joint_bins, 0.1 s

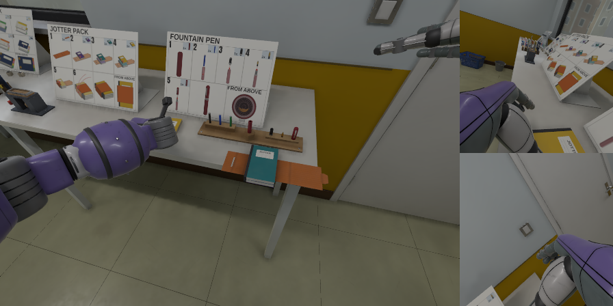R joints 99 63 -61 131 37 -71 138, 547 -162 399, 65 64 -40, 70 -71 0, 96, tips 15 -12 123, 21 105 124, 4 106 126, -12 107 122. L joints 68 47 -64 83 3 -81 159, 623 405 67, 76 12 -64, 15 -99 -1, 70, tips 15 12 123, 16 -101 125, 6 -44 74, -10 -40 66. Torso joints 480. Base. Head 14 46. Camera 141 21 511, 68 17 -72, 24 -97 0

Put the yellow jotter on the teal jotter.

128 127 128 127 128 128 128 255 128 128 128 128 128 128 128 128 128 128 128 128 128 128 128 127 128 129 128 186 128 128 128 128 128 128 128 128 128 128 128 128 128 129 128 127 128 128
